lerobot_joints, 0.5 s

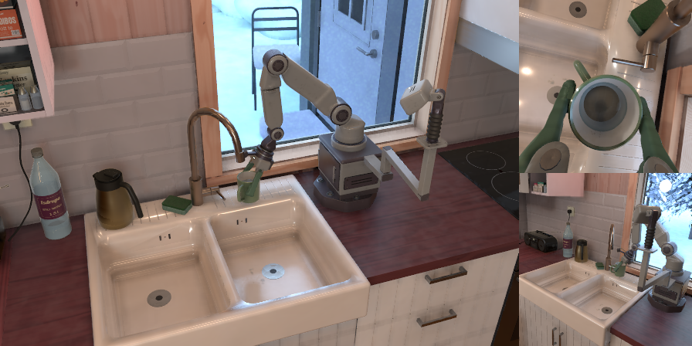R joints 2 43 143 -1 -36 1, 378 -10 266, 49 -1 -87, -3 -100 -1, 90. Camera 798 1516 1303, -25 -81 -53, -95 30 -2
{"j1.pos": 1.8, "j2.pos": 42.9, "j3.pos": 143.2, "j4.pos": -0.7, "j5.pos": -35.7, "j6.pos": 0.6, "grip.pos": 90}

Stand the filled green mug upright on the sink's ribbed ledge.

{"j1.pos": 13.5, "j2.pos": 47.0, "j3.pos": 140.0, "j4.pos": 0.1, "j5.pos": -36.5, "j6.pos": 0.1, "grip.pos": 68}
